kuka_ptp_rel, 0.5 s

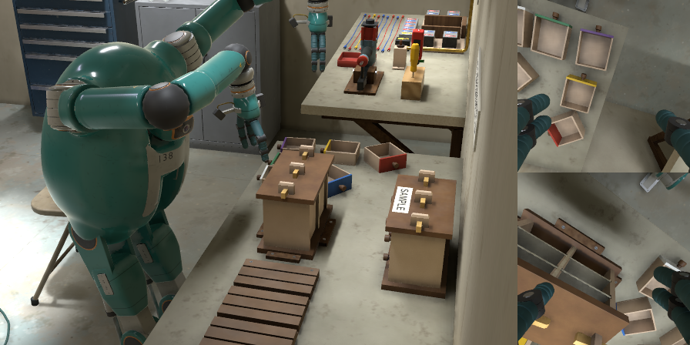R joints 106 40 -70 112 94 -88 -41, 379 18 189, 16 8 -98, -73 68 -6, 97, tips 0 -58 146, 12 56 147, -12 56 147. L joints 109 108 -81 101 111 -103 -47, 357 471 284, 1 0 -100, -41 91 -1, 103, tips 0 61 146, 12 -60 146, -12 -60 146. Torso joints 478. Base. Camera 1092 -1368 885, -41 80 -44, 90 45 -2

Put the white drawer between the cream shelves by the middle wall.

R: PTP_REL {A1 1.74, A2 -23.70, A3 -7.31, A4 -9.92, A5 -12.32, A6 2.20, A7 40.09}
R: GRIP(97.6)
R: SET_index({index_x 0.0, index_y 0.9, index_z 0.1})
L: GRIP(103.7)
